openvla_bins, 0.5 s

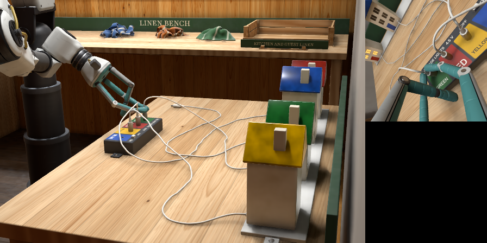R -107 -35 1371, 78 62 5, -60 73 33, 34, tips 0 53 154, 7 -2 198, -10 0 198. Base. Camera 446, -3 -95 -30

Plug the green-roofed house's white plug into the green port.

128 128 128 128 128 128 57 128 128 128 133 135 129 126 134 129 128 128 128
